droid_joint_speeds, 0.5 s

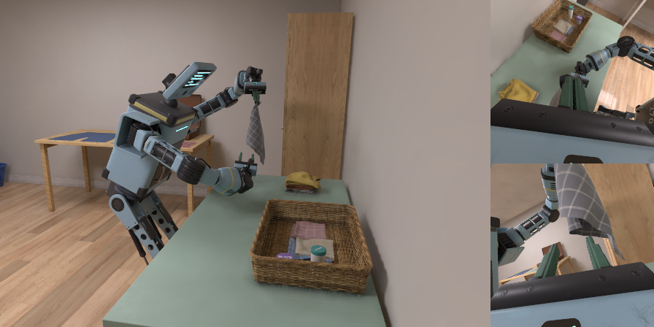R joints 96 29 -101 83 -145 -61 50, 498 24 203, -10 89 45, 98 18 -13, 49. L joints 142 42 -81 87 127 -69 161, 532 102 476, 23 -73 -64, -95 -30 0, 2. Torso joints 421. Base. Camera 824 -1709 622, -18 95 -25, 98 19 1

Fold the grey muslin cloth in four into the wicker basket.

[0.09, -0.17, 0.02, 0.03, 0.10, 0.16, 0.15, 0.56, 0.00, 0.00, 0.00, 0.00, 0.00, 0.00, 0.00, 0.99, 0.000, 0.000, 0.000, 0.000]
